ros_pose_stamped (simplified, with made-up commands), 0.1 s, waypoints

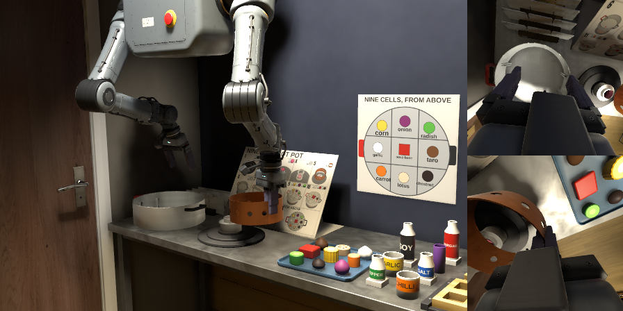R 171 -192 132, 0 -1 -100, -29 -96 2, 7. L 246 284 217, 34 0 -94, 0 -100 0, 94. Base. Camera -1079 -1147 540, 74 66 -15, 66 -75 -3
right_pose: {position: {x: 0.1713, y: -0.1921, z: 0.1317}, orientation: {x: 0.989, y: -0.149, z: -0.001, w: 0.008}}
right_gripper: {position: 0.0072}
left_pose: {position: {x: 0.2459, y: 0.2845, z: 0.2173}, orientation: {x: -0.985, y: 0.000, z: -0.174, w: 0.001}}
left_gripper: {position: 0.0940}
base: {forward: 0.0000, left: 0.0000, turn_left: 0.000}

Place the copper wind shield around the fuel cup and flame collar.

right_pose: {position: {x: 0.1818, y: -0.1190, z: 0.1343}, orientation: {x: 0.999, y: -0.047, z: 0.000, w: 0.001}}
right_gripper: {position: 0.0000}
left_pose: {position: {x: 0.2463, y: 0.2848, z: 0.2172}, orientation: {x: -0.984, y: 0.003, z: -0.178, w: -0.002}}
base: {forward: 0.0003, left: -0.0001, turn_left: 0.000}
